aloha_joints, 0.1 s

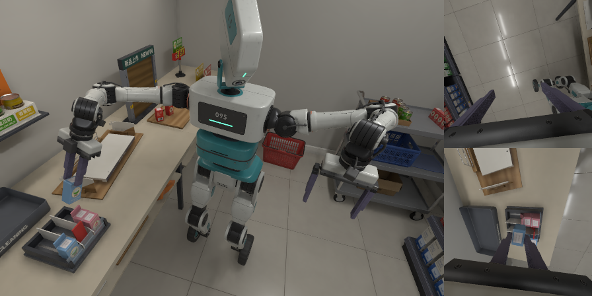R joints 96 56 -79 97 -107 98 37, 555 -361 254, 34 -20 -92, 2 98 -21, 35. L joints 13 111 6 110 116 -101 21, 326 441 308, 0 0 -100, 0 -100 0, 128. Torso joints 363. Base. Camera 894 290 851, -75 -28 -60, -40 92 7
[0.231, 1.938, 0.103, 1.913, 2.033, -1.754, 0.363, 1.00, 1.674, 0.972, -1.374, 1.687, -1.869, 1.709, 0.640, 0.28, 0.363, 0.000, 0.000, 0.000]

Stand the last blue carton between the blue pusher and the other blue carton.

[0.233, 1.940, 0.104, 1.916, 2.034, -1.755, 0.365, 1.00, 1.675, 0.978, -1.372, 1.696, -1.869, 1.709, 0.642, 0.26, 0.363, 0.039, 0.002, 0.092]
